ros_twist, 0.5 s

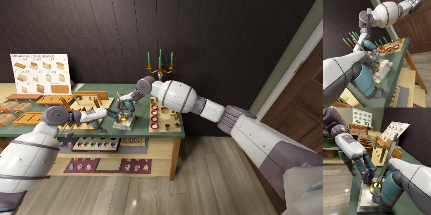R 798 -46 59, -18 29 -94, 81 59 3, 6, tips 25 39 134, 27 74 136, 9 55 79. L 769 41 44, 11 -31 -94, -30 90 -33, 61, tips 22 -17 153, 30 -99 155, 5 -99 155. Base. Head -24 40. Camera 218 -35 565, 70 -32 -64, -41 -91 0

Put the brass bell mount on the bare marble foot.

right_twist: {linear: {x: -0.001, y: 0.000, z: 0.000}, angular: {x: 0.00, y: 0.00, z: 0.00}}
right_gripper: {position: 0.007}
right_thumb: {thumb_x: -0.001, thumb_y: -0.016, thumb_z: 0.006}
right_index: {index_x: -0.003, index_y: 0.016, index_z: 0.006}
right_middle: {middle_x: 0.000, middle_y: 0.000, middle_z: 0.000}
left_twist: {linear: {x: 0.000, y: 0.000, z: 0.001}, angular: {x: 0.00, y: 0.00, z: 0.00}}
left_gripper: {position: 0.060}
left_thumb: {thumb_x: 0.000, thumb_y: 0.000, thumb_z: 0.000}
left_index: {index_x: 0.000, index_y: 0.000, index_z: 0.000}
left_middle: {middle_x: 0.002, middle_y: 0.002, middle_z: -0.001}
cmd_vel: {linear: {x: 0.000, y: 0.000}, angular: {z: 0.000}}
head: {pan: 0.00, tilt: 0.00}
